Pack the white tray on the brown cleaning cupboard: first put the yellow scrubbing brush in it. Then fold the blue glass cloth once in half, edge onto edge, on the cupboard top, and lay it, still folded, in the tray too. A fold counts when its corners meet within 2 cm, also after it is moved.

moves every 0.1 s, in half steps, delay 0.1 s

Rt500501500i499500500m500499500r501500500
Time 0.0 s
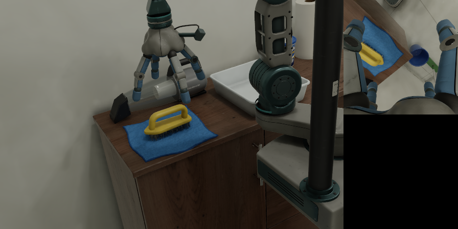C529 R479606492500600500410500456160t500407658i593500658m500593658r407500658e549552506

R498500521500492500500t500512500i488500500m500488500r512500500
R495502555500478500500
R494504581500468500500t500511499i489500499m500489499r511500499
R494504588500464500500t500511499i490500499m500490499r510500499
R493508586500464500500t500512500i489500500m500489500r511500500
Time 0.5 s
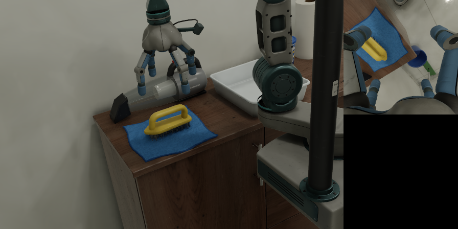C529 R478607504500600500419500441140t500421657i580500658m500580658r420500658e549552509

R493516586500464500500t500512500i488500500m500488500r512500500
R493526583500464500500t500513500i488500500m500488500r512500500e493502517
R492534579500464500500t500512500i488500500m500488500r512500500
R493544569501464502500t500512500i488500500m500488500r512500500
R494556568501464502500t500512500i488500500m500488500r512500500
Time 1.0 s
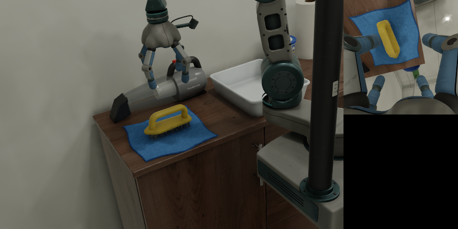C529 R475614526501600500444500417102t500441657i563500658m500563658r438500658e547553515

R497556558501466502500t500505500i488500500m500488500r512500500
R495550548501470502500t500504500i495500500m500495500r505500500
R496536532501480502500t500501500i499500500m500499500r501500500
Rt500508499i490500498m500490498r510500498
R501502502t500501500i497500500m500497500r503500500
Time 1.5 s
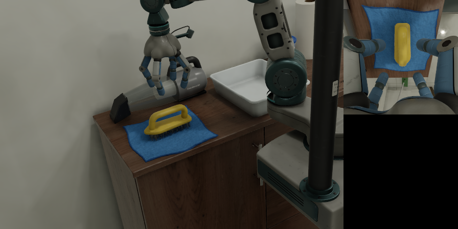C529 R474626539500600500466500406082t500450657i552500658m500552658r448500658e544555521

Rt500508499i487500498m500487498r513500498
R500500500t500500501i500500501m500500501r500500501
R498518497t500502500i498500500m500498500r502500500
R494544492i502500501m500502501r498500501
R491562491t500501500
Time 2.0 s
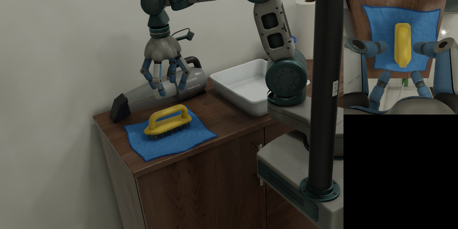C529 R474631538500600500466500406069t500456657i544500657m500544657r456500657e543555521

R490566490500498500500
R491560491
R494550492
R495540493
R497532495
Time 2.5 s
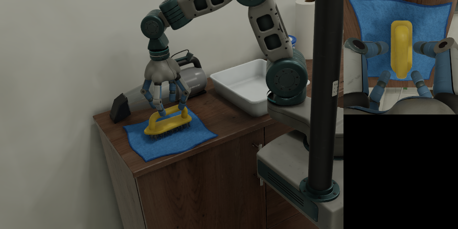C529 R472646536500600500467500406069t500456657i545500658m500545658r455500658e538556522

R496520498
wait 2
Rt500501500i499500500m500499500r501500500
Rt500505500i495500500m500495500r505500500
Rm500495500r505500500
Rt500505500i495500500m500495500r505500500
